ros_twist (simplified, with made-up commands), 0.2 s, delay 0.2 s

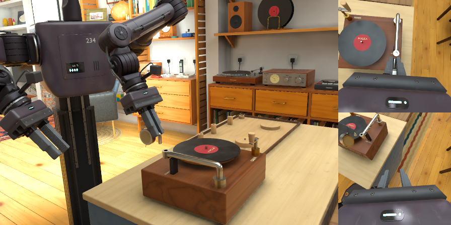R 579 -213 971, 41 49 -77, 77 -64 0, 30. L 573 45 957, 47 17 -86, 34 -94 0, 9. Base. Camera 1249 -333 1202, -82 51 -24, 54 84 -5

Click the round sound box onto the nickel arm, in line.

right_twist: {linear: {x: 0.000, y: 0.000, z: 0.000}, angular: {x: 0.00, y: 0.00, z: 0.00}}
right_gripper: {position: 0.030}
left_twist: {linear: {x: 0.002, y: 0.000, z: 0.001}, angular: {x: 0.00, y: 0.00, z: 0.00}}
left_gripper: {position: 0.000}
cmd_vel: {linear: {x: 0.000, y: 0.000}, angular: {z: 0.00}}
